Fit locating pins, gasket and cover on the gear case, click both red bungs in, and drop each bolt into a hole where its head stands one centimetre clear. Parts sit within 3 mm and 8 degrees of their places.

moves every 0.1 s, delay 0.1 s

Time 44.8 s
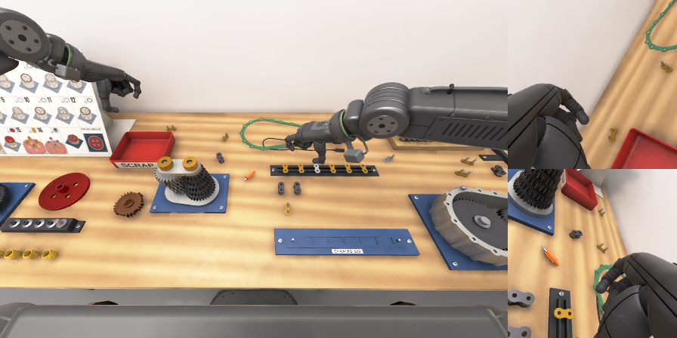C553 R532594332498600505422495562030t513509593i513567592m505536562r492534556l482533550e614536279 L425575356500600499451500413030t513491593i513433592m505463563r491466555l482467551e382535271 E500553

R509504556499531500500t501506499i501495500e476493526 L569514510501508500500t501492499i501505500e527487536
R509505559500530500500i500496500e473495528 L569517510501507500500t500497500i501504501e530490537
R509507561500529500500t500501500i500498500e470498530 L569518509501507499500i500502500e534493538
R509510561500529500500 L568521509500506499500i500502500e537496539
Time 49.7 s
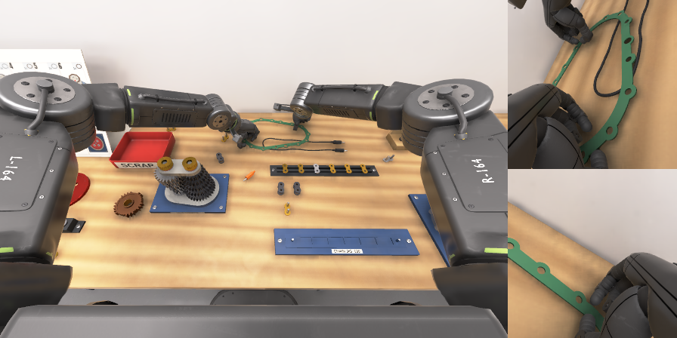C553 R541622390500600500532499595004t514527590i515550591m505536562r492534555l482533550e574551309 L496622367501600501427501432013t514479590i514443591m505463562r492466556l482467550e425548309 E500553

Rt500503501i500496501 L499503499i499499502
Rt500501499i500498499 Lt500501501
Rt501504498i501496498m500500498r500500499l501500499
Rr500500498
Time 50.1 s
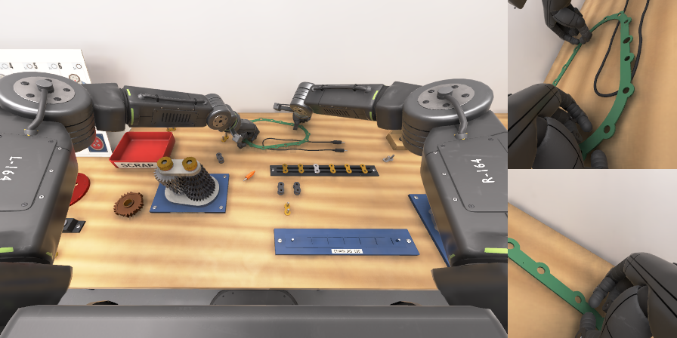C553 R541622390500600500532500595002t514528590i515548591m505536562r492534555l482533550e574551309 L496621367501600501427501432013t514479590i514443591m505463562r492466556l482467550e424548309 E500553

Rm500500498l500500498
Rt500504499m500500498r499500498 Li499498502
hold
Lt501501501
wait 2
R499498498501500498500
R499493498503500496500 Li499497502
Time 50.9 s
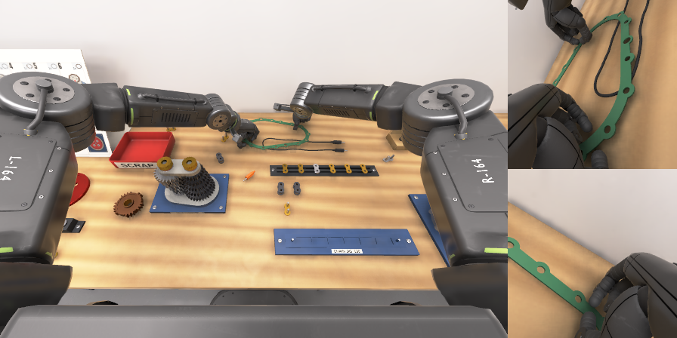C553 R541622390500600501532499595002t515528590i516548591m505536559r491534553l482533547e574551309 L496621367501600501427501432013t514479591i514443591m505463562r492466556l482467550e424548309 E500553

R498484498506500493500
R497477497509500491500 L499504498
R496474496510500490500
R496476496509500491500
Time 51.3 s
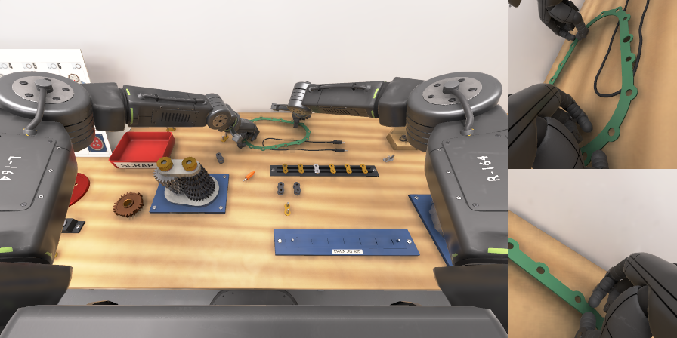C553 R540616390509599508531489594002t515528590i516548591m505536559r491534553l482533547e574546308 L496621367501600501427501432013t514479591i514443591m505463562r492466556l482467550e424548308 E500553

R498484497506500494500
Li499497502
hold
Lt500501500
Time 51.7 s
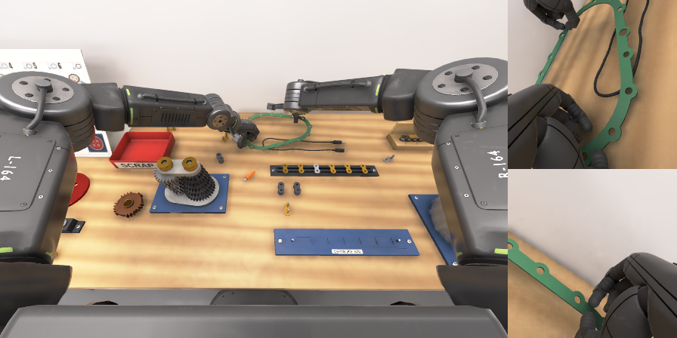C553 R540611389516598515530481593002t515528590i516548591m505536559r491534553l482533547e574543308 L496621367501600501427501432013t514478591i514443591m505463562r492466556l482467550e424548308 E500553

Lt500498500i500501501
Lt500495500i500505501
hold
Li500505500
R499499499 Lt500503500i501505500
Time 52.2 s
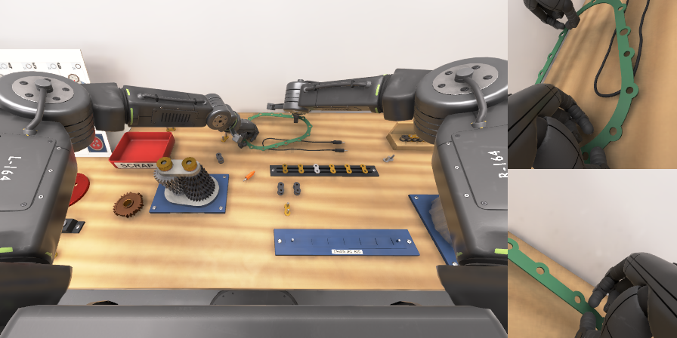C553 R540611389516598515530481593002t515528590i516548591m505536559r491534553l482533547e574543308 L496621366501600501427501432007t514475590i515447591m505463562r492466556l482467550e424548308 E500553

hold
Li500504501
Li500504501
hold
Li500504501
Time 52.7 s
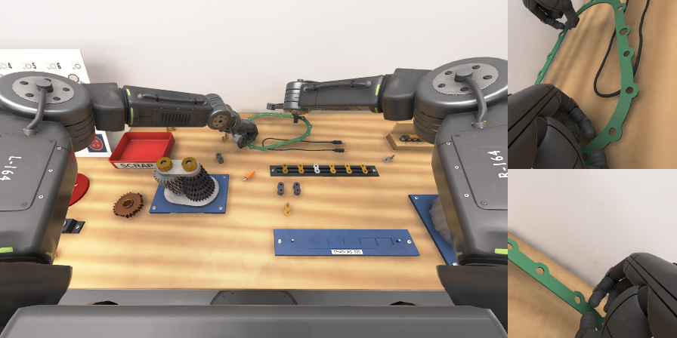C553 R540611389516598515530481593002t515528590i516548591m505536559r491534553l482533547e573543308 L496622366501600501427501432006t514477590i516453591m505463562r492466556l482467550e424548308 E500553

Li500504501
hold
Lt500498500i500501500
Lt501491497i501506496m500500498r500500498l500500498
Lt502485494i503511492m500500497
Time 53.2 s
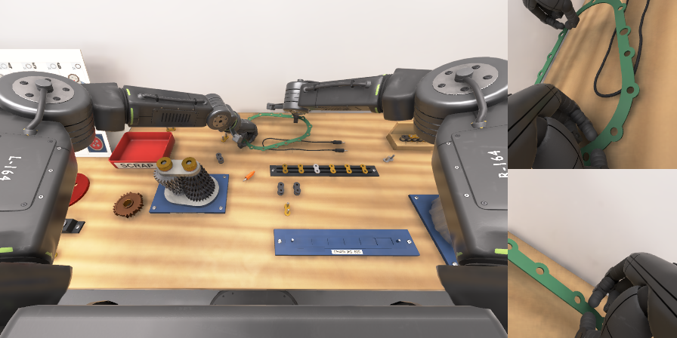C553 R540611389516598515530481593002t515528590i516548591m505536559r491534553l482533547e573543308 L496622366501600501427501432003t514475590i516456590m505463562r492466555l482467550e424548308 E500553

Lr500500497l501500498
R500501499 Lt501492497i502508496m500500497l501500498
R501506500497500502500 Lt500496498i501505498r500500498
R502513501495500505500 Lt500499499i500502499m500500498r500500498l500500498
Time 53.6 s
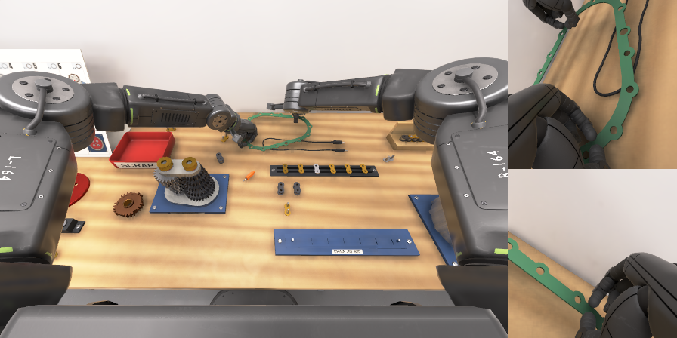C553 R540612389515598514530482593002t515528590i516548591m505536559r491534553l482533547e574544308 L496622366500600501427501432002t515474590i516456590m505463558r492466552l483467547e424548308 E500553

R503520502492500508500e499514502
R503524502491500510500e498515502 L500503499
R502522501491500509500 Lt499500500i501503500m500500501r500499501l500500501
R501518501493500508500t500503499i500497499 L500502499i500502500
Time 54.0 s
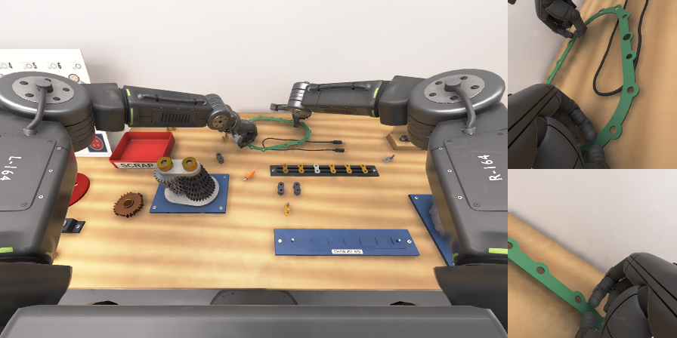C553 R541619390505600504532495595001t515528590i516548591m505536559r491534553l482533547e574548309 L496622366501600501427501432002t515474589i516455590m505463557r492466551l482467546e424548308 E500553

R501511500t500501500i500499500 L500499500498500501500
Rt500499500i500501500 L500496500495500503500i500503499m500500501
Rt500498500i500502500 L501489501491500505500
Rt500497500i500503500 L501483502488500506500
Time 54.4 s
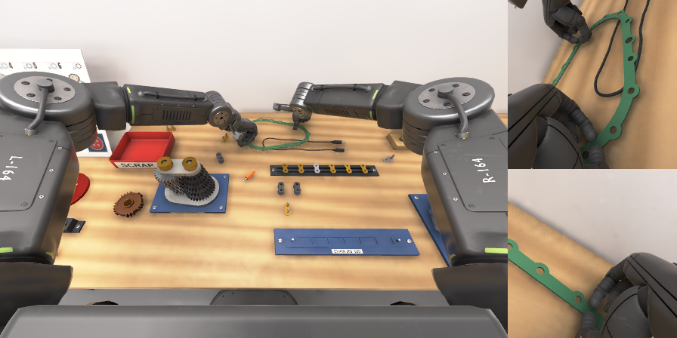C553 R540622390500600500532499595002t515527590i516548590m505536559r491534553l482533547e574550309 L495620367498600495427495432002t514474590i516455591m505464558r492466552l482467547e426548309 E500553

Rt500497501i500504501 L502479502488500506500
Rt500495501i499507501m500500501 L502481502489500505500
Rt500494502i499508502m500500502r500500502l500500501 L502487501492500503500
Ri498508502m500500502 L501493500
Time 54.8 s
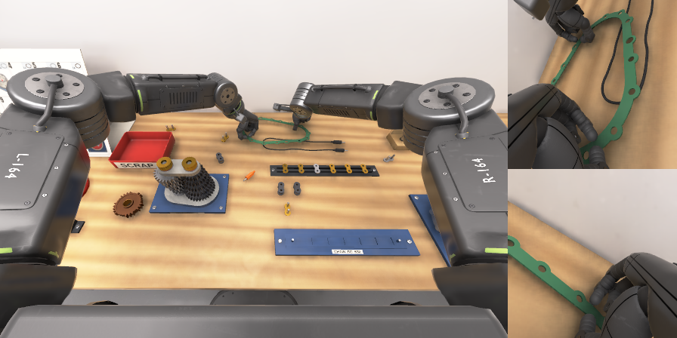C553 R540622390500600501532499595008t515524589i516553590m505536560r491534553l482533548e574550309 L496614367491598482428481434002t514474590i516455591m505464559r492466552l482467547e430547310 E500553

Rt500495502i498507502m500500502l500500501
Rr500500501l501500501
Rt500499501i500501501l501500502
Rt500506498i501493498m500500499r500500499l501500500
Rt501513495i502488495m500500497r500500497l500500498
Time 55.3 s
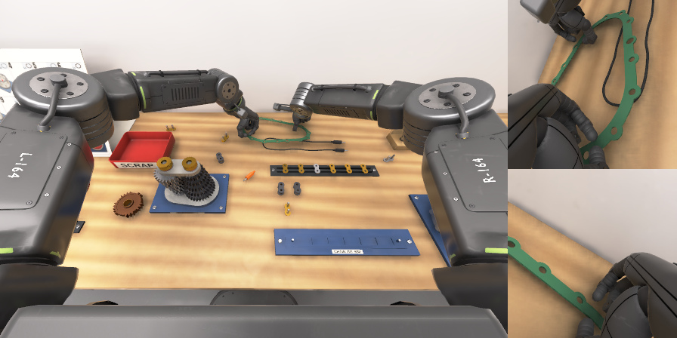C553 R540622390500600501532499595012t514522590i515556591m505536562r491534555l482533550e574550309 L496613367491598480428480434002t514474590i516455591m505464559r492466552l482467547e431547310 E500553

Rt502516493i503485493
Rt502512495i502490495m500500497l501500498
Rt501511497i501490496m500500497r500500498l501501498 L499502498502500500500
R500501499i501489495r500500498 L499507497505500498500
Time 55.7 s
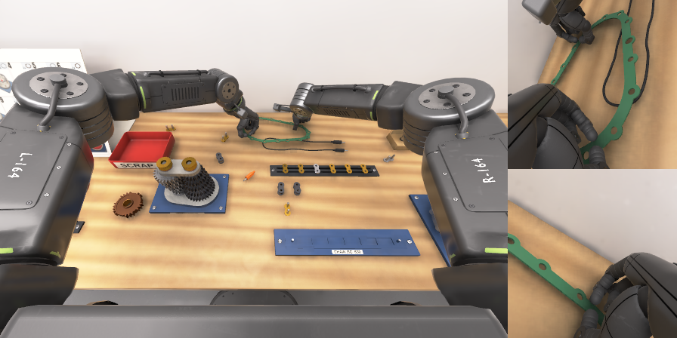C553 R540622390500600501532499595000t515530587i516550589m505536558r491533552l482533547e574550309 L496613367491598481428480434002t514474590i516455591m505464559r492466552l482467547e431547310 E500553

Rt501511496i502487494m500500497r500500498l500500498 L498513496509500496500t501497500i501505498
Ri503487493r500500498l500500498 L498518496512500494500e486500496
Rt501509495i502489493m500500498r500501498 L498519496513500494500e488501497
Rt500507497i500492495m500501498l500501499 L498517497511500495500e492502498
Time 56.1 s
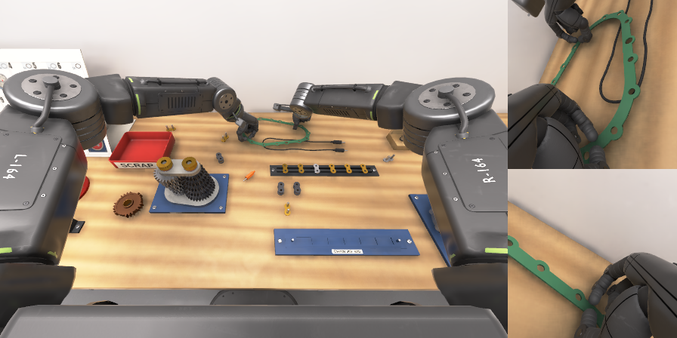C553 R540622390500600501532499595000t515530589i516549590m505536555r492533550l482534545e574550309 L496618367496600492427491432002t514474591i516456592m505463559r492466552l482467547e426547309 E500553

R501501499499500500500t501504498i501495497m500501500 L499511497508500496500e495502499
R501500498t500501500i500499500m500500501r500501500l500500501
R500499499t500499500m500500503r500500502 L500502498
R500497499m500500503l501499502 L500499498
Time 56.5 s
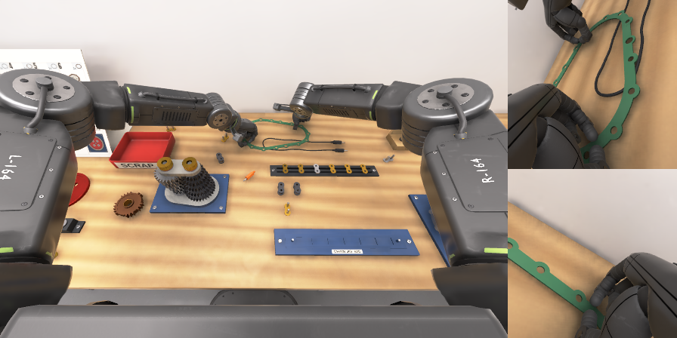C553 R541622390500600500532500595001t515530589i516549590m505537555r492535549l482534544e574551309 L496621367500600501427501432002t514474590i516455592m505463559r492466552l482467547e425547308 E500553

R500494499m500500503r500500502 L500497498
R500492498t500503500i500497500r500500502l500500502 L500495498
R500490498i500498500 L500492499500500501500
R500489498500499500500m500500501l500500501 L500491498
